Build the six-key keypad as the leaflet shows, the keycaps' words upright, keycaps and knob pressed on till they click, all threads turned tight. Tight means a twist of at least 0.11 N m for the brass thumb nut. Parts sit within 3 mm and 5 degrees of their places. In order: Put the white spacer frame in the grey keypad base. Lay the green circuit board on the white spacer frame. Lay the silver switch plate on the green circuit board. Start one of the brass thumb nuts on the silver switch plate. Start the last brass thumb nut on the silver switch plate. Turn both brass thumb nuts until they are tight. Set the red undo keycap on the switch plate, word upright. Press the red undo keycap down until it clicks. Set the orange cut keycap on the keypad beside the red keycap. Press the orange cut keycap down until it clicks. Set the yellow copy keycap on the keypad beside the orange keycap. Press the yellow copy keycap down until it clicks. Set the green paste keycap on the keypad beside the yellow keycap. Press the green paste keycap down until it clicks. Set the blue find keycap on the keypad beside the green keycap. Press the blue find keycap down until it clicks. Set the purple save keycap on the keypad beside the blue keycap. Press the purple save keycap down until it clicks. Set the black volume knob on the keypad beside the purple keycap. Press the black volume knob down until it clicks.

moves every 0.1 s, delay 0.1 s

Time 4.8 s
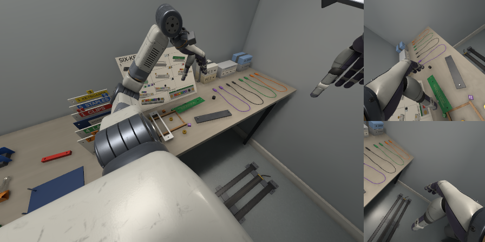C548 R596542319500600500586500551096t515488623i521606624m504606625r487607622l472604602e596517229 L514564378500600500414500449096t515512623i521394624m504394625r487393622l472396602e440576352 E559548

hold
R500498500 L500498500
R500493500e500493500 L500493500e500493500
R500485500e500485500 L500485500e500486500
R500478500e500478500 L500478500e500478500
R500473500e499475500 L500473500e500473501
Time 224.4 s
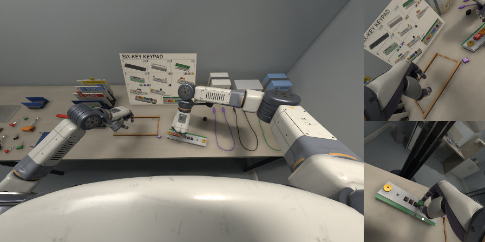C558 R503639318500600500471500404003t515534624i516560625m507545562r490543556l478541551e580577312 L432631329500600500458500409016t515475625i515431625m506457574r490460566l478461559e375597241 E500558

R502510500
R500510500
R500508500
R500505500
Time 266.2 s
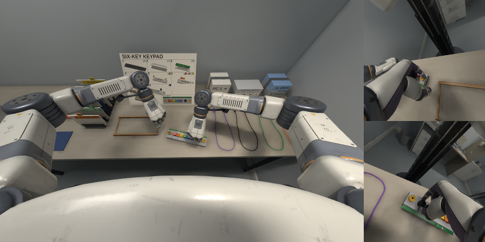C558 R520643313500600500474500403010t516530624i516564625m506545563r490543556l478542551e594577306 L467631328500600500443500582017t515475624i515431626m507456574r490460566l478461559e394570302 E500558

Ri500502499
hold
Rt500498500i500501500m500499505r500499502l500499501
Rt500498500m500498507r500498506l501498505
R500498500i499501501m500498507r500498504l500499504
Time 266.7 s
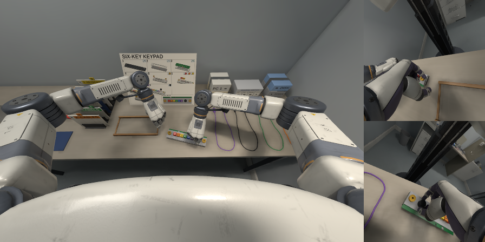C558 R521643313500600500474500403013t516527624i516567625m506544566r490543557l478541552e594578306 L467631328500600500443500582017t515475624i515431626m507456574r490460566l478461559e394570302 E500558

R500496500m500500503r500497504l500499503
R500492502t499499500i499501500m500500502r500498504l500500502
R500488503m500500502
R501487507m500500502l501500502
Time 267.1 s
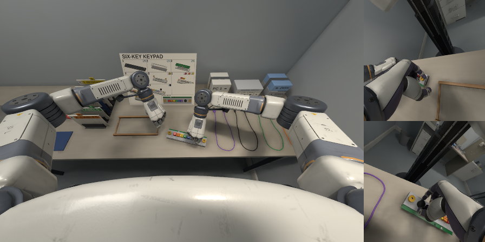C558 R520641314500600500474500403015t515526624i515568625m506543571r490539563l478540556e595576306 L467631328500600500443500582017t515475624i515431626m507456574r490460566l478461559e394570302 E500558

R502492511m500500502r500500502
R503497513r500501502l500500502
R502500511m500501502
R501501507l500500501
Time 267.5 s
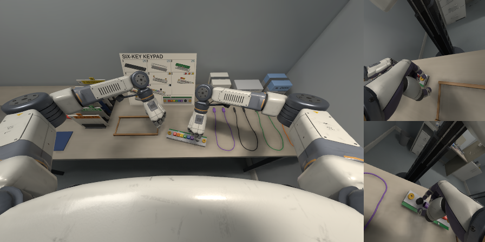C558 R521638318500600500474500403015t515526624i515569625m507543573r490540566l478540558e594575307 L467631328500600500443500582017t515475624i515431626m507456574r490460566l478461559e394570302 E500558

R500501503
hold
Rl501499501
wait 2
R500502501
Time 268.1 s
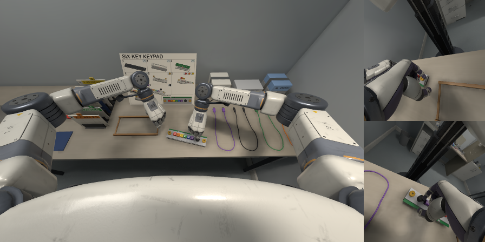C558 R521639319500600500474500403015t515526624i515569625m507543574r490540566l479539560e594575307 L467631328500600500443500582017t515475624i515431626m507456574r490460566l478461559e394570302 E500558

R500503501499500499500
R500505501e497499502
R499506500
R499508500
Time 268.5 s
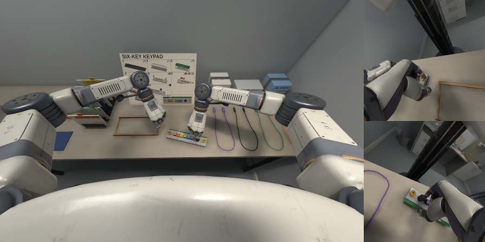C558 R521640319501600499474499403015t515526624i515568625m507543574r490540566l479539560e593575307 L467631328500600500443500582017t515475624i515431626m507456574r490460566l478461559e394570302 E500558

R499510500
R500513501i500501501 L500501501500499500500
R500514502501500500500
R500515502i499503502
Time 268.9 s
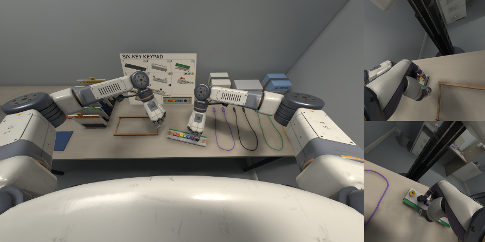C558 R521640319500600498475498403014t515526624i516566624m507544574r490540566l479539560e592576308 L467631329500600500442500582017t515475624i515431626m507456574r490460566l478461559e394570303 E500558

R501515502i499504502
Ri498505502
R501515503i498506502
Ri498507503
Ri498508503
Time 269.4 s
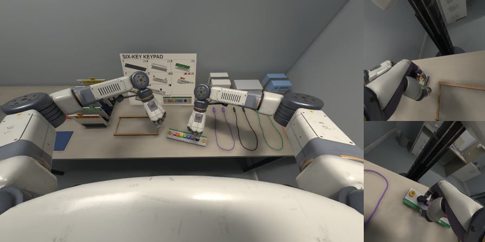C558 R521640319500600498475498403014t515526624i516565624m507544574r490540566l479539560e592576309 L467631329500600500442500582017t515475624i515431626m507456574r490460566l478461559e394570303 E500558

hold
R500514502t500495500i498515502 L501498502t500505500i500496499
R500511502i498517502 L502494501
R501504501i498518501 L503487500
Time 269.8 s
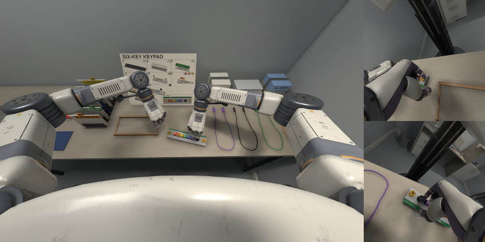C558 R521640320500600498475498403017t515523624i516566625m507544574r490540566l479539560e592576308 L467630328500600500442500582020t515477624i515429625m507456574r490460566l478461559e393570303 E500558

R501494499i498518501 L504480498
R504482496502501500500i498517501 L505478496
R508470495502502500500i500502500 L505482496
R514465492501504500500i501492499e521479495 L503488497
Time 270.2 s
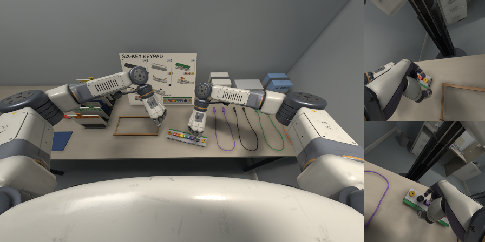C558 R522635318500600500474500403028t515521624i514585626m507544574r490540566l479539560e596573307 L469623327500600500442500582023t515480624i515427625m507456574r490460566l478461559e393567302 E500558

R519465490500505500500i501490499e524479492 L502495499
R522467489500505500500i501493499
R523472488499505500500
R523479487499506500500
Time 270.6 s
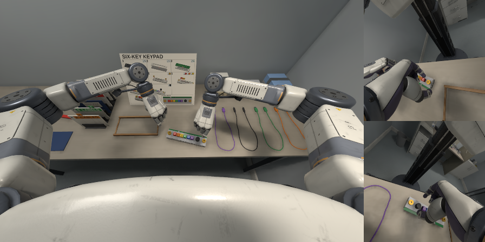C558 R529622314500600500468500405024t515520624i515574625m507544574r490540566l479539560e606566302 L470621326500600500442500582023t515480624i515427625m507456574r490460566l478461559e393566302 E500558

R523487487499506500500i500499500
R521496488500506500500
R519505490500505500500
R516509492500504499500
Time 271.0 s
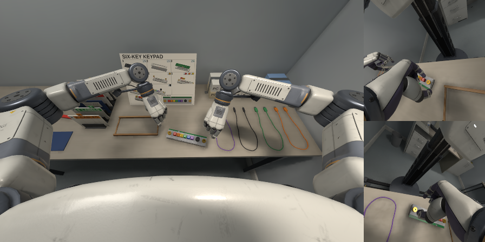C558 R538618310500600500460500408023t515521624i515573625m507544574r490540566l479539560e615564295 L470621326500600500442500582023t514480624i515427625m507456574r490460566l478461559e393567303 E500558

R511509494
R506506496500501500500
hold
hold
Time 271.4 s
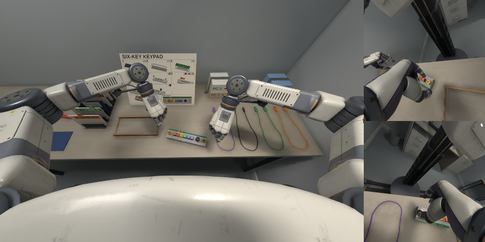C558 R542621307500600500458500409023t515521624i515573625m507544574r490540566l479539560e618565292 L470621326500600500442500582023t514480624i515427625m507456574r490460566l478461559e393567303 E500558

hold
hold
hold
hold
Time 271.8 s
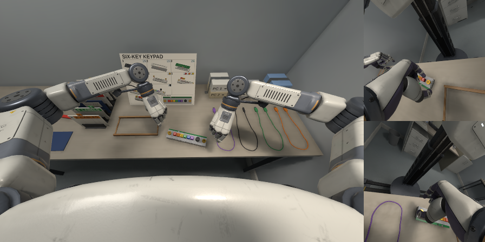C558 R542621307500600500458500409023t515521624i515573625m507544574r490540566l479539560e618565292 L470621326500600500442500582023t514480624i515427625m507456574r490460566l478461559e393567303 E500558

hold
hold
hold
hold
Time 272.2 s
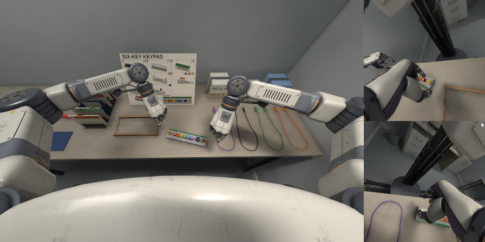C558 R542621307500600500458500409023t515521624i515573625m507544574r490540566l479539560e618565292 L470621326500600500442500582023t514480624i515427625m507456574r490460566l478461559e393567303 E500558

done
